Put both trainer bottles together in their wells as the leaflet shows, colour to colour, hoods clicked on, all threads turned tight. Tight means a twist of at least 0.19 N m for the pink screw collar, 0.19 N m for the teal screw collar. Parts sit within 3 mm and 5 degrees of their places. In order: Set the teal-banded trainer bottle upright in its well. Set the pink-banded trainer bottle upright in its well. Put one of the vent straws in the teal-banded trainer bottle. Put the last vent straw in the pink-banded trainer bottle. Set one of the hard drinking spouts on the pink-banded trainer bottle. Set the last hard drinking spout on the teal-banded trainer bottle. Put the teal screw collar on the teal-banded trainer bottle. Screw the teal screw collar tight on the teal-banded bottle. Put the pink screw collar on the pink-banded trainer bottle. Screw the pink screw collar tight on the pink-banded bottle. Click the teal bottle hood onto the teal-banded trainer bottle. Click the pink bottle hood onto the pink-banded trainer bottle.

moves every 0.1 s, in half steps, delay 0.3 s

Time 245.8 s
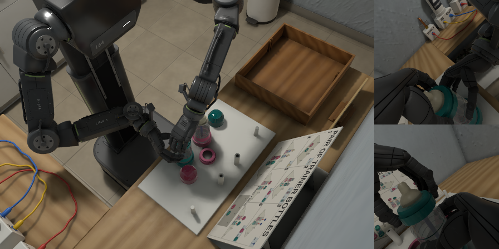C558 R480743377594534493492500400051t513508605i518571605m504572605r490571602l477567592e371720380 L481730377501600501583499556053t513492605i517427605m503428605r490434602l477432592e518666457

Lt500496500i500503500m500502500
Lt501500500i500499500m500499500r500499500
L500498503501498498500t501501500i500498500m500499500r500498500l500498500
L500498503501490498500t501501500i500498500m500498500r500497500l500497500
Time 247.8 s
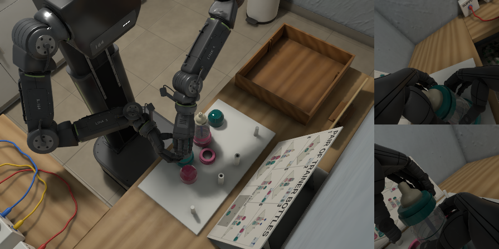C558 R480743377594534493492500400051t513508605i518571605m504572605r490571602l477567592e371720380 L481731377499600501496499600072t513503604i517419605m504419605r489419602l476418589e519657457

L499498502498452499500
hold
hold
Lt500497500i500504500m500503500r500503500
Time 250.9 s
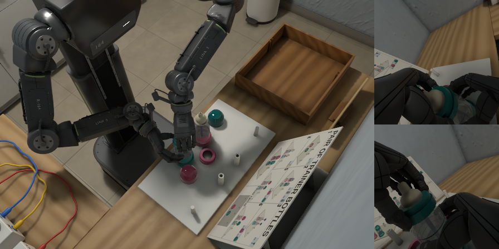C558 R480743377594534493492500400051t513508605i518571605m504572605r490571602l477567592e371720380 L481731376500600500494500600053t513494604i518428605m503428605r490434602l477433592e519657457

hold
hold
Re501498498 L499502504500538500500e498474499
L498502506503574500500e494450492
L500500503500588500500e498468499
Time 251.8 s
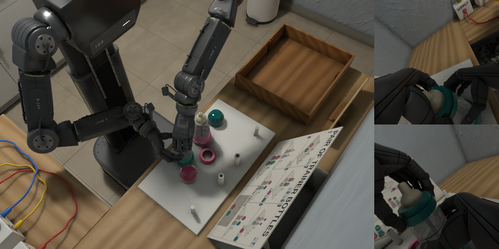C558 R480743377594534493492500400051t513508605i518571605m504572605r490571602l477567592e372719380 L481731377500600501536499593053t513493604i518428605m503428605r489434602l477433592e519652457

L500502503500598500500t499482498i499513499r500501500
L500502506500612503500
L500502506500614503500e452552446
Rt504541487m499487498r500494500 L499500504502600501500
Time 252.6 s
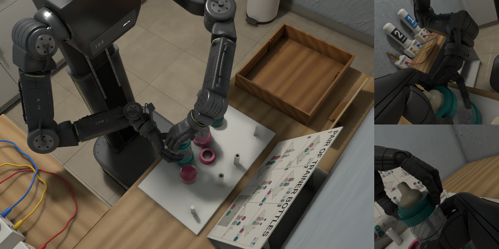C558 R480743376594534493492500400051t513508605i518571605m503571605r490571602l477567592e372720380 L481731377499600500599501512053t512493604i517428605m504428605r489435603l477433592e512670449

hold
hold
L500500503501498498500t500491500i500506500m500504500r500501500e500490500
L500500503501494498500t500501500i500501500m500501500r500501500e503490503
L500500503500490500500i500499500m500499500r500499500l500499500
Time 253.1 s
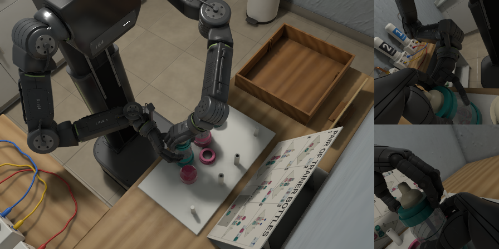C558 R480743377594534492492500400051t513508605i518571605m503571605r490571602l477567592e372720380 L481731377499600500600501507053t512493604i517428605m504428605r489435603l477433592e509671447

L502500504500486500500t500501500i500498500m500498500r500498500l500498500
L502500504500476500500t500501500i500498500m500498500r500497500l500497500
L499500504500462500500t500503500i500497500m500497500r500497500
L497500503498436499500t500508500i500493500m500491500r501487500l500491498
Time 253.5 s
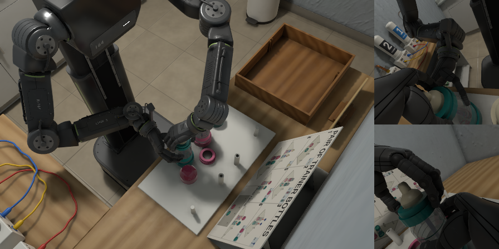C558 R480743376594534493492500400051t513508605i518571605m503572605r490571602l477567592e372720380 L481731377499600500599501511056t512495604i518426605m504426605r489433603l477432592e511669448

Rt502541487m501487498r501494500 L497498503498410499500t501507500m500491500r501484499l500490498e545470552
L499496502498392499500m500495500r501489499
L499496502499390502500m500501500r500496499e528412526
L497496503497404503500m500502500l500498499e509408502
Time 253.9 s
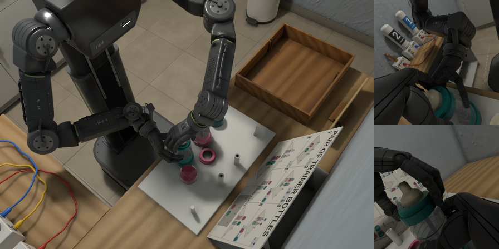C558 R480743376594534493492500400051t514508605i518571605m503572605r490570602l477567592e371720380 L481731377501600500593499536067t512500604i518421605m504420605r489425603l477426591e516667454

L497496503497424503500e498424493
L495498503499436502500e500468500
L495498503500438503500
L497500503500424500500
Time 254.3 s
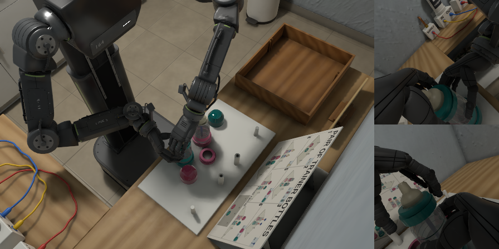C558 R480743377594534493492500400051t513508605i518571605m503572606r490571603l477567592e371719380 L481731377501600500552499586072t513503604i518419605m504419605r489418602l477420590e519653457

L500498500499406502500
L500498497497390500500
L501496496496386499500
L500496497497400497500e475538468
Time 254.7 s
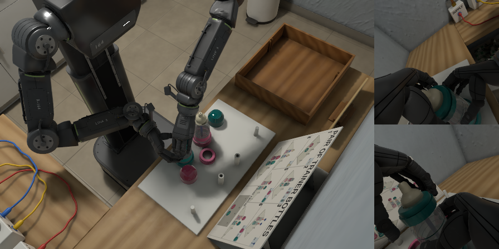C558 R480743377594534493492500400051t513508605i518571605m503572606r490571603l477567592e371719380 L481731377500600502520498598072t513503604i518419605m504419605r489418602l477421590e520655458

L500496500498422499500e472514462
L500498500498452499500
hold
L500500503
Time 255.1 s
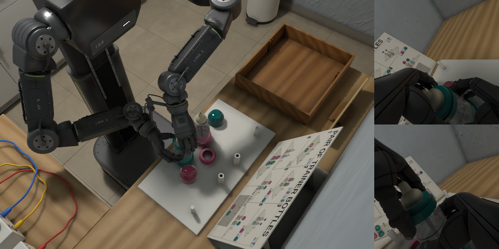C558 R480743377594534493492500400051t513508605i518571605m503572606r490571603l477567592e371719380 L481731376500600500459500591072t513503604i518419605m504419605r489418602l477421590e516663453

Lt500496500i500505500m500503500r500503500l500503501
Lt500494500i500507500m500505500r500506500l500505502
Li500507500m500505500l499506501
Lt500495500i500507500m500505500r500506500l499505500
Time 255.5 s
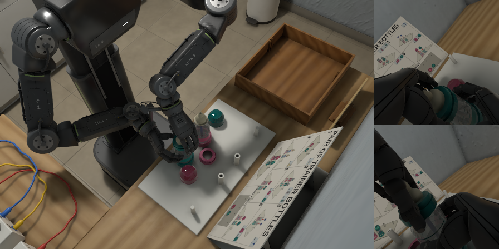C558 R480743376594534493492500400051t513508605i518571605m503572606r490571603l477567592e371719380 L481731376500600500446500584072t513503604i518419605m504419605r489418602l477421590e515663452

Lt500494500i500507500m500505500r500506500
Li500502500m500505500r500505500l500504500
Lt499500500m500505500r500505500l500506500
Lm500505500r500505500
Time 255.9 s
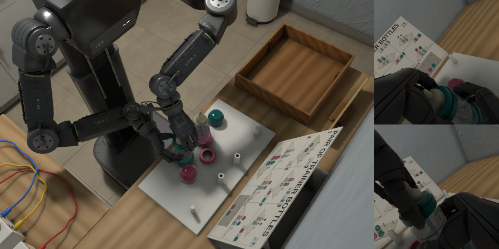C558 R480743377594534493492500400051t513508605i518571605m503572606r490571603l477567592e371719380 L481731376500600500446500584058t513496604i518427605m504425605r489425602l477429592e515663452

Lt500495500i500504500m500501500l500499500
Lt501487500i500507501m500501500r500503500l500497500
Lt501480498i500510500m500503499
Lt501480498i500511500m500505499
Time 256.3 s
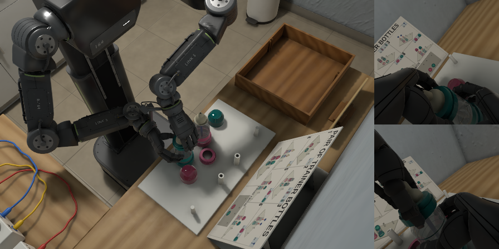C558 R480743377594534493492500400051t513508605i518571605m503572606r490571603l477567592e371719380 L481731376500600500446500584056t513496604i518427605m504429605r489431602l477435592e515663452

L500498503500502500500i500512499m500506499l500501500
L500500503500518500500i499513499r500501500
L499500502500540500500e516486519
L500500503500572500500
L499500504500596500500e527460533
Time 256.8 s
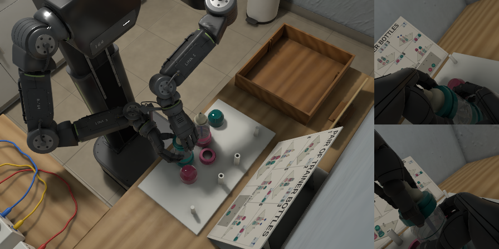C558 R480743376594534493492500400051t513508605i518571605m503572606r490571603l477567592e371719380 L481731376500600500446500584053t513493604i518427605m504428605r489433602l477432592e515663452

L500502506502612501500
L500502506502614501500
L500500503499598502500e498454499
L500498500497578500500e498488499
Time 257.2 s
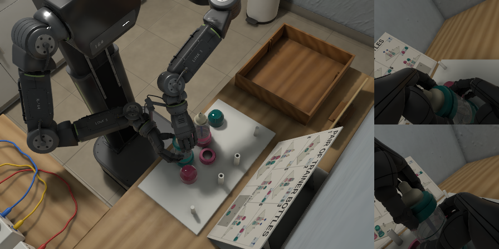C558 R480743377594534493492500400051t513508605i518571605m503572606r490571603l477567592e371720380 L481731376500600500486500599053t513493604i517427605m503428605r490434602l477432592e519657457

L502498501499564502500
L500500503500562500500
L499500504500578500500
L499500504500596500500
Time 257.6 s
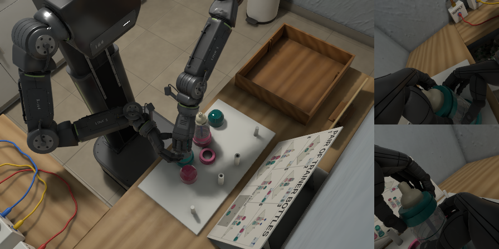C558 R480743376594534493492500400051t513508605i518571605m503572606r490571603l477567592e372719380 L481731376500600500544500590053t513492604i517427605m503428605r489434602l477432592e519652457

L499500504500612500500
L499500504499616502500t499483498i500514499e452554446
L499500504499600502500
L499498504500578500500t500487499i500510500m500505500e453508444
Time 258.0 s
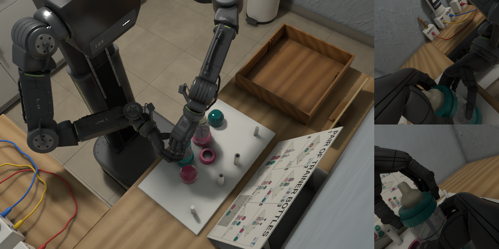C558 R480743377594534492492500400051t513508605i518571605m503572606r490571603l477567592e372719380 L481731377500600501582499557053t513492604i517427605m503428605r489434602l477432592e518666456

Lt501496500i500503500m500502500
Lt502500500i500499500m500499500r500499500l500499500
L499500504501498498500t501501500i500498500m500499500r500498500l500498500
L499500504500490500500t501502500i500498500m500498500r500497500l500497500
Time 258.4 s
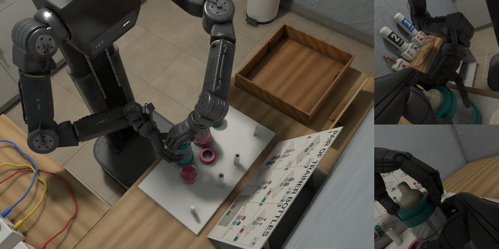C558 R480743377594534493492500400051t513508605i518571605m503572606r490571603l477567592e372720380 L481731377499600500599501510053t512493604i517427605m503427605r489434602l477432592e510670448

L500498503500476500500t501502500i500498500m500498500r500497500l500497500
L500498503498462499500t501507500i500495500m500494500r500493500l500494500
L500498503498434499500t500508500i500494500m501493500r500487500l500490498e539480541
L497498503498410499500i500496500m501495500
